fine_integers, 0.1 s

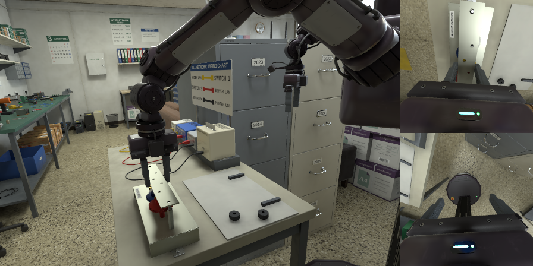R 301 -60 215, 0 0 -100, 0 -100 0, 110. L 491 492 109, 0 0 -100, -53 -85 0, 39. Base. Camera 95 846 372, 56 -78 -27, -82 -57 -5
30079,-6038,21510,31402,6,-36,11000,49138,49220,10878,30191,-8681,27,3948,0,0,0

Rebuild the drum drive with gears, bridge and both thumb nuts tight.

30050,-6058,21515,31413,6,-17,11000,49081,49168,10397,30188,-8680,12,2953,-1,-7,0
